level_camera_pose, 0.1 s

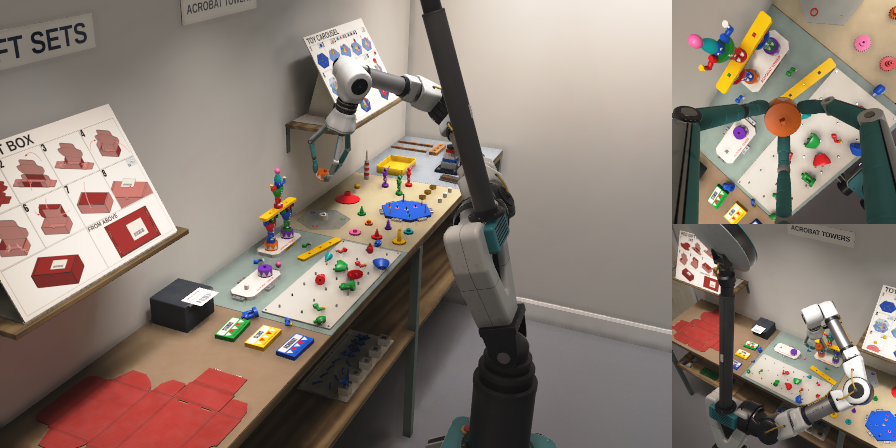R -30 749 2057, -28 95 13, 90 31 -30, 36, tips 0 -25 199, 20 11 199, -21 12 199. Camera 1002, 0 40 91, 100 0 0
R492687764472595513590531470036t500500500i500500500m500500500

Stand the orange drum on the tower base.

R482696752478597511595524480021t500510497i488492496m513492496
